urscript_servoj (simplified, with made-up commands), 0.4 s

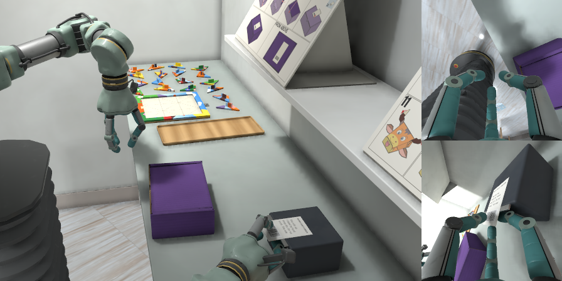R joints 55 50 -70 89 -25 15 -96, 646 -165 831, 64 75 -14, -9 -11 -99, 22, tips 0 -19 146, 16 10 147, -16 10 147. L joints 98 47 -87 128 -119 116 43, 386 196 880, 0 1 -100, 100 0 0, 30, tips 0 23 146, 20 -11 147, -20 -12 146. Torso joints 231. Base. Camera 382 -833 1386, 20 87 -44, 98 -22 1
right: servoj([0.9520, 0.8810, -1.2176, 1.5534, -0.4358, 0.2635, -1.6816])
right: rq_move(216)
right: set_thumb([0.000, -0.019, 0.146])
right: set_index([0.016, 0.010, 0.147])
right: set_middle([-0.016, 0.010, 0.147])
left: servoj([1.7059, 0.8192, -1.5140, 2.2268, -2.0833, 2.0205, 0.7421])
left: rq_move(202)
left: set_thumb([0.000, 0.023, 0.146])
left: set_index([0.020, -0.011, 0.147])
left: set_middle([-0.020, -0.012, 0.146])
set_torso([0.231])
set_base([0.000, 0.000, 0.0000])

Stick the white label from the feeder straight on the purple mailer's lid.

right: servoj([0.9544, 0.8794, -1.2193, 1.5511, -0.4357, 0.2623, -1.6798])
right: rq_move(233)
right: set_thumb([0.000, -0.015, 0.146])
right: set_index([0.012, 0.007, 0.147])
right: set_middle([-0.011, 0.007, 0.147])
left: set_thumb([0.000, 0.023, 0.147])
left: set_middle([-0.020, -0.011, 0.147])
set_base([0.000, 0.000, -0.0003])
